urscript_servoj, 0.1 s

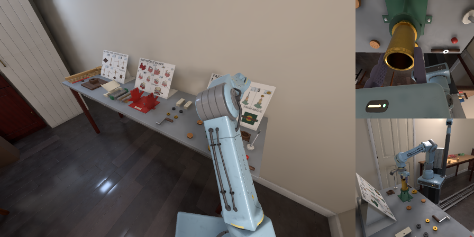R joints -31 43 -57 84 -118 -86 7, 615 -18 177, 0 0 -100, -20 -98 0, 48. Torso joints 495. Base. Camera 24 195 642, 75 9 -65, 12 -99 0
servoj([-0.5369, 0.7575, -0.9941, 1.4721, -2.0569, -1.5043, 0.1157])
rq_move(84)
set_torso([0.495])
set_base([0.000, 0.000, 0.0000])

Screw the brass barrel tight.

servoj([-0.5918, 0.7742, -1.0785, 1.5086, -1.9980, -1.5258, 0.4916])
rq_move(118)
set_torso([0.494])
set_base([0.000, 0.000, -0.0001])
